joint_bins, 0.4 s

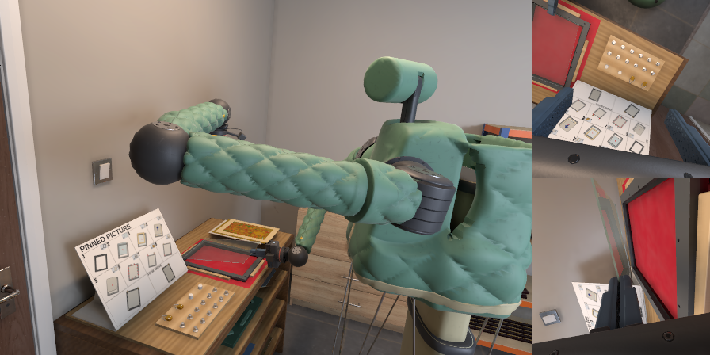R joints 30 69 -91 127 -53 -82 24, 532 -377 92, 97 -20 -14, -14 -3 -99, 1. L joints 99 21 -85 110 -79 95 -91, 633 -97 511, 0 0 -100, 0 100 0, 110. Torso joints 857. Base. Camera 317 983 794, 13 -96 -25, -99 -15 6

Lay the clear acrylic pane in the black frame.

130 123 123 121 128 124 131 0 128 128 128 128 128 128 128 255 128 128 128 128
